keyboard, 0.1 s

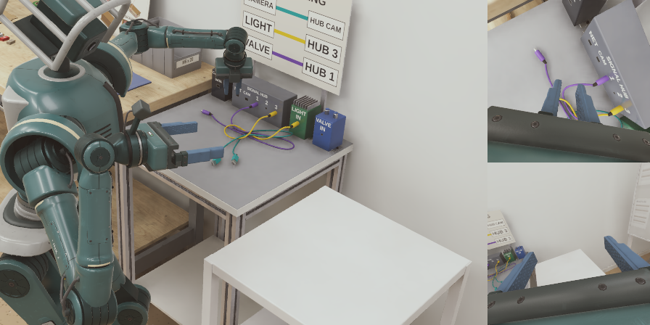R -37 673 1178, 89 7 44, 45 -8 -89, 110. L 19 985 2045, -2 94 35, 99 -2 11, 24. Base. Camera 1100, 3 52 85, 100 -6 0

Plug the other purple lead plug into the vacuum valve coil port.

L> a14 f7 w7 q8
